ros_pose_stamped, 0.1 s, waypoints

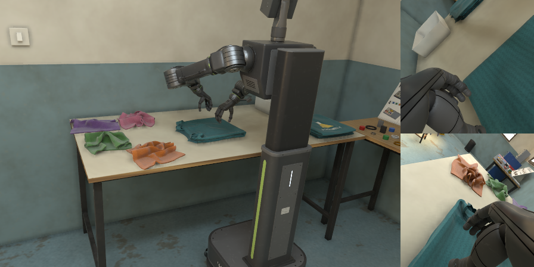R 291 89 99, 0 6 -100, -5 100 6, 47, tips 13 10 104, 17 69 106, 3 69 105, -11 70 102, -23 71 91. L 509 98 98, 0 5 -100, -5 100 5, 47, tips 12 -10 104, 18 -69 105, 3 -69 106, -10 -69 102, -23 -71 92. Base. Camera -1147 977 658, 83 -43 -36, -44 -90 6
right_pose: {position: {x: 0.2911, y: 0.0887, z: 0.0992}, orientation: {x: -0.026, y: 0.999, z: 0.029, w: 0.002}}
right_gripper: {position: 0.0468}
right_thumb: {thumb_x: 0.0128, thumb_y: 0.0098, thumb_z: 0.1042}
right_index: {index_x: 0.0174, index_y: 0.0690, index_z: 0.1056}
right_middle: {middle_x: 0.0032, middle_y: 0.0693, middle_z: 0.1051}
right_ring: {ring_x: -0.0106, ring_y: 0.0696, ring_z: 0.1019}
right_little: {little_x: -0.0232, little_y: 0.0710, little_z: 0.0915}
left_pose: {position: {x: 0.5092, y: 0.0983, z: 0.0977}, orientation: {x: 0.026, y: -0.999, z: -0.027, w: 0.000}}
left_gripper: {position: 0.0469}
left_thumb: {thumb_x: 0.0124, thumb_y: -0.0096, thumb_z: 0.1042}
left_index: {index_x: 0.0176, index_y: -0.0691, index_z: 0.1051}
left_middle: {middle_x: 0.0032, middle_y: -0.0692, middle_z: 0.1055}
left_ring: {ring_x: -0.0103, ring_y: -0.0693, ring_z: 0.1019}
left_little: {little_x: -0.0232, little_y: -0.0713, little_z: 0.0921}
base: {forward: 0.0000, left: 0.0000, turn_left: 0.000}

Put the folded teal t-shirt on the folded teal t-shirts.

right_pose: {position: {x: 0.2928, y: 0.0179, z: 0.0862}, orientation: {x: -0.027, y: 0.998, z: 0.054, w: 0.002}}
right_gripper: {position: 0.0467}
right_thumb: {thumb_x: 0.0129, thumb_y: 0.0099, thumb_z: 0.1042}
right_index: {index_x: 0.0173, index_y: 0.0693, index_z: 0.1056}
right_middle: {middle_x: 0.0033, middle_y: 0.0688, middle_z: 0.1051}
right_ring: {ring_x: -0.0105, ring_y: 0.0690, ring_z: 0.1019}
right_little: {little_x: -0.0235, little_y: 0.0717, little_z: 0.0914}
left_pose: {position: {x: 0.5090, y: 0.0289, z: 0.0855}, orientation: {x: 0.025, y: -0.999, z: -0.039, w: 0.000}}
left_gripper: {position: 0.0468}
left_thumb: {thumb_x: 0.0124, thumb_y: -0.0097, thumb_z: 0.1042}
left_index: {index_x: 0.0176, index_y: -0.0689, index_z: 0.1051}
left_middle: {middle_x: 0.0033, middle_y: -0.0684, middle_z: 0.1055}
left_ring: {ring_x: -0.0103, ring_y: -0.0691, ring_z: 0.1019}
left_little: {little_x: -0.0231, little_y: -0.0709, little_z: 0.0921}
